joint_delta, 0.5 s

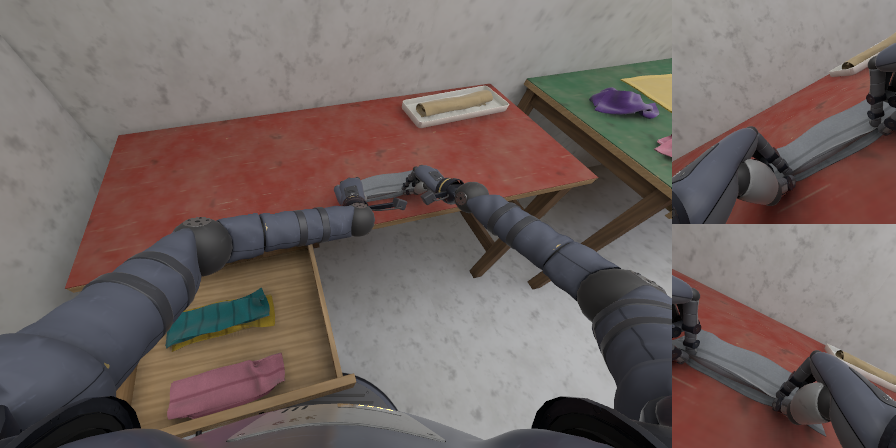R joints 43 39 -59 67 74 -15 -2, 688 -213 818, 30 34 -89, 90 22 39, 0, tips 15 40 125, 16 54 126, 6 44 68, -9 40 60, -21 40 55. L joints 58 2 -93 66 -3 -66 108, 650 -62 818, 41 -11 -90, -90 -22 -38, 0, tips 15 -38 124, 17 -51 126, 6 -44 70, -10 -40 61, -21 -39 55. Torso joints 723. Base. Head 0 54. Camera 121 0 1425, 58 0 -81, 0 -100 0

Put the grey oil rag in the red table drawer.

R503508511521463479539500t502521491i504479491m500501495r500501496l500502496 L510509511522512487483500t502478491i504522490m500500494r499499496l500499496 B500500500 E499500
